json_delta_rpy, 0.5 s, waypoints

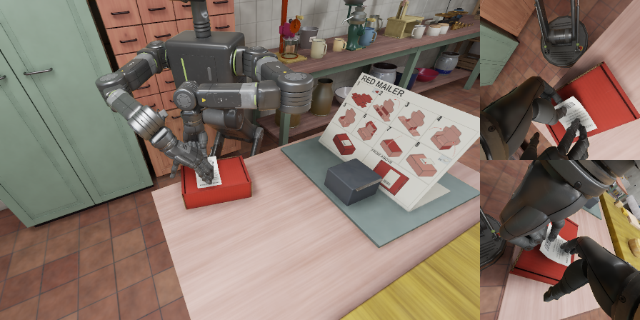R 469 151 911, 5 -10 -99, -40 91 -11, 96, tips 15 -12 123, 21 106 124, 4 105 125, -12 107 122, -28 101 104. L 398 165 921, 49 38 -79, 62 48 62, 0, tips 16 -39 123, 17 -53 124, 6 -45 63, -10 -43 56, -22 -42 51. Base. Camera 942 526 1430, -72 -31 -62, -36 93 -4

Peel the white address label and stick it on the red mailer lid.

{"right": {"position": {"x": 0.3, "y": -1.2, "z": -7.2}, "rotation": {"roll": -1.7, "pitch": -0.2, "yaw": 0.0}, "thumb": {"thumb_x": 0.0, "thumb_y": 0.6, "thumb_z": 0.3}, "index": {"index_x": 0.7, "index_y": 0.7, "index_z": -0.5}, "middle": {"middle_x": -1.0, "middle_y": 5.0, "middle_z": 1.0}, "ring": {"ring_x": 0.1, "ring_y": 0.0, "ring_z": 0.0}, "little": {"little_x": -0.7, "little_y": 3.2, "little_z": -2.0}}, "left": {"position": {"x": 0.6, "y": 0.3, "z": -0.1}, "grip": 0.08, "thumb": {"thumb_x": -0.1, "thumb_y": 7.1, "thumb_z": 1.0}, "index": {"index_x": -2.8, "index_y": -13.0, "index_z": 0.8}, "middle": {"middle_x": 0.0, "middle_y": 1.4, "middle_z": 9.1}, "ring": {"ring_x": 0.1, "ring_y": 2.2, "ring_z": 7.8}, "little": {"little_x": 0.8, "little_y": 1.9, "little_z": 5.2}}, "base": {"forward": 0.1, "left": 0.1, "turn_left": 0.0}}
